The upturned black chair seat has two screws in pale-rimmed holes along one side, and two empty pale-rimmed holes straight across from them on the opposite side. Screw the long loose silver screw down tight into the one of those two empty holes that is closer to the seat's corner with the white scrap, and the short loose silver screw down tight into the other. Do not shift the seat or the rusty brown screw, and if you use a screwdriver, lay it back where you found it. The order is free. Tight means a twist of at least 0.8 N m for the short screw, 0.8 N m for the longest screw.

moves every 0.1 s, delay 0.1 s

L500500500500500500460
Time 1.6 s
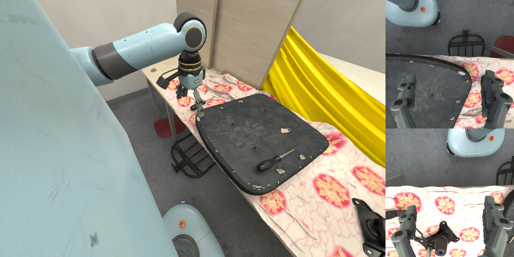C552 R579582207501600501445500584104e515552166 L496580337499600500445500584104e423534311

R495502497 L499498508501503500460
R487505491 L499496520503507501460
R481507488 L498493534504512502500
R480508487 L497491544505516502500
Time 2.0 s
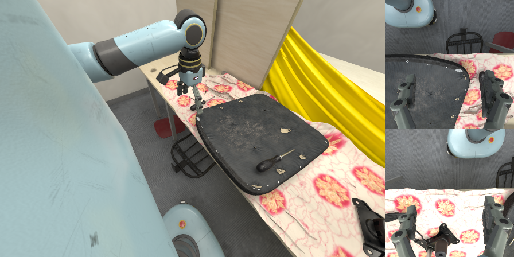C552 R574584205501600501445500584104e510551162 L496578345498600503454496589104e423532316

R481509487 L496490549505518502500
R481509487 L496491550504518503460
R480508487 L497490550503518503460
R480508487 L497490550503518503460
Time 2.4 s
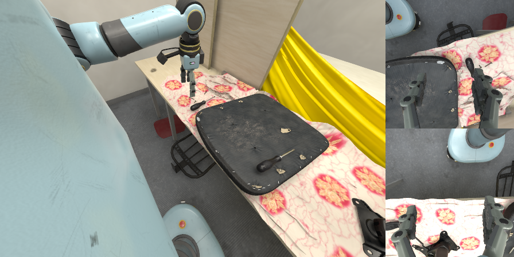C552 R566588199501600501445500584104e500548156 L495574366496600508479491597064e426525326

R486506490 L497490551502518503460
R493503495 L497490550501518502500
L498490550500518502500
L497491550499519502500
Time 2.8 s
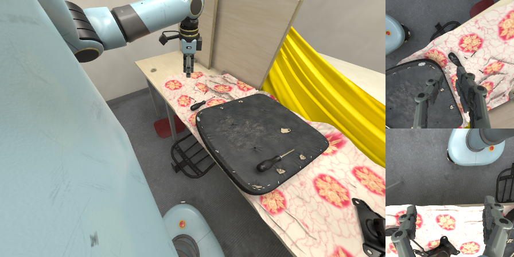C552 R562590197501600501445500584104e496547153 L494570388495599510506491599025e434521333

L497491548498519502500
L497491547498519501500
L498491543498518500500
L499492538498516500500
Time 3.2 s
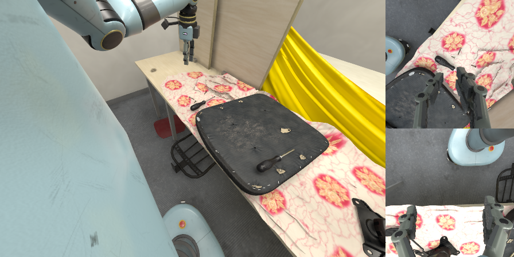C552 R562590197501600501445500584104e496547153 L492566408497600506533496594025e448516340

L500494533498514499500
L500494528498513499500
L500495524498511499500
L500496520499509500500
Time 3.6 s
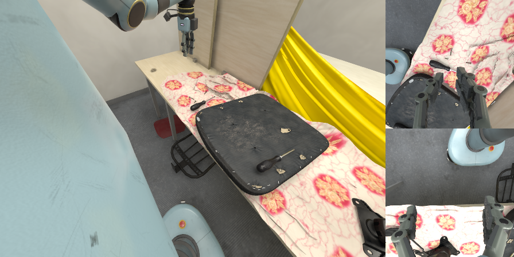C552 R562590197501600501445500584104e496547153 L492564420499600501550499587025e462506346

L500497515499507500500
L500497509500505500500
L501498504
hold
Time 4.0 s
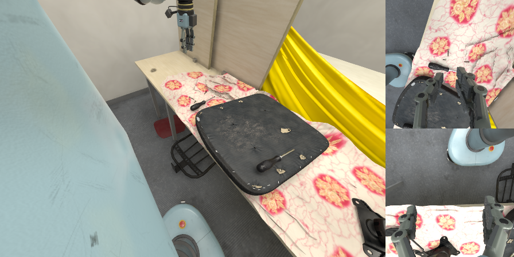C552 R562590197501600501445500584104e496547153 L492563425500600500556500583025e469497349

L501500500500500500500
hold
hold
hold
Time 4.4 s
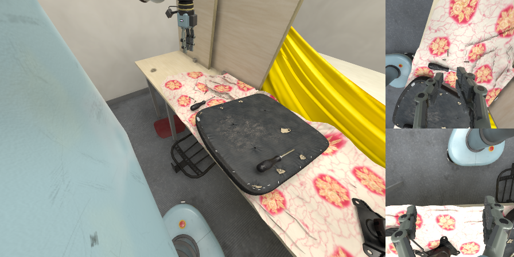C552 R562590197501600501445500584104e496547153 L492563425500600500556500583025e469497349

R500501500 L499501500
R500504500e500505500 L500504500e499505500
R500509500e500510500 L500509500e499512500
R500514500e500515500 L500514500e499517500
R500518500e500519500 L500518500e499519500
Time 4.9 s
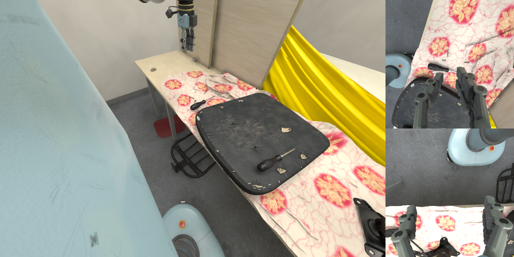C552 R562590197501600501445500584104e496548153 L492563425500600500556500583025e469498349

R500522500e500521500 L500522500e500522500
R500526499e499521499 L500526500e501522500
R500526499e499521499 L500526500e501521500
R500524500e499521500 L500524500e501522500
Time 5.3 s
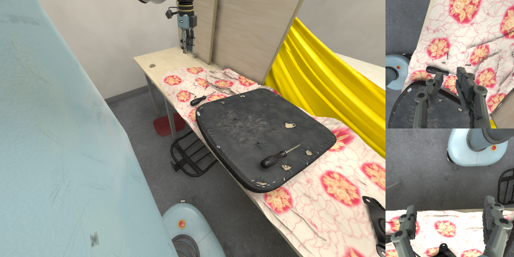C552 R562591196501600501445500584104e495548153 L492565425500600500556500583025e470498349

R500522500e500521500 L500522500e499523500
R500521500e500521500 L500521500e499524500
R500521499e500521500 L499521500e498524500
R499522500e500521500 L499521500e499524500
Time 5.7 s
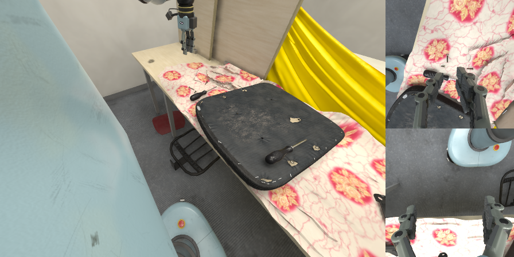C552 R562591196501600501445500584104e495546153 L492565425500600500556500583025e470497349

R499521500e500521500 L500520500e498524500
R500521500e500521500 L500521500e499524500
R500521499e500521500 L500522499e499524500
R500521499e500521500 L500521499e498524500
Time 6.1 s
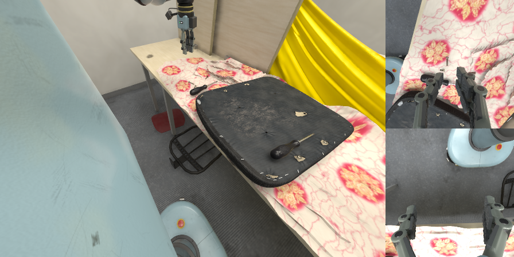C552 R562591196501600501445500584104e495546153 L492565425500600500556500583025e469498349

R500521500e500521500 L500521500e499524500
R500520500e501521501 L500520500e498524500
R500520500e500521500 L500521500e498524500
R500521500e500521500 L500521500e498524500
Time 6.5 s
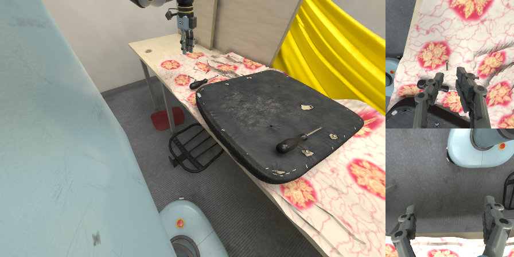C552 R562591196501600501445500584104e495547152 L491565424500600500556500583025e468500349

R500521500e500521500 L500521499e498525500
R500521500e500520500 L500521499e498524500
R499520500e500520500 L500520500e498523500
R499521499e500520500 L500520500e498524501
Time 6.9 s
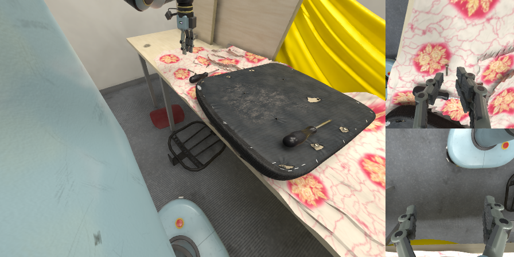C552 R562591196501600501445500584104e495546152 L491565424500600500556500583025e467502349

R500521499e500521500 L500520500e498525501
R500521500e501521500 L500521500e497525500
R500519500e501521501 L499520500e497525501
R500516500e501521501 L499516500e495525501
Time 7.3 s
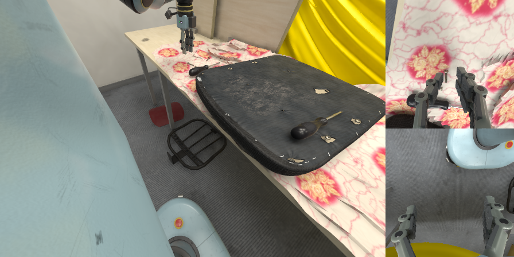C552 R561590196501600501445500584104e494546152 L491564424500600500556500583025e465503349

R500512500e501518501 L500510500e496520501
R501507500e501510501 L501506500e498512500
hold
L500500499
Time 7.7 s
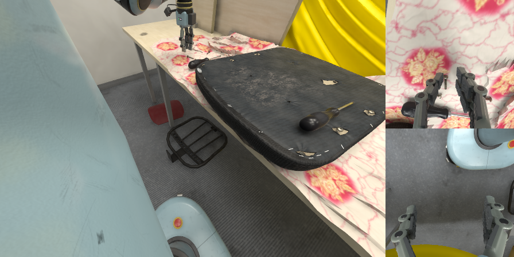C552 R561588196501600501445500584104e494544152 L491562424500600500556500583025e464502349

hold
hold
L500505498
L501509496
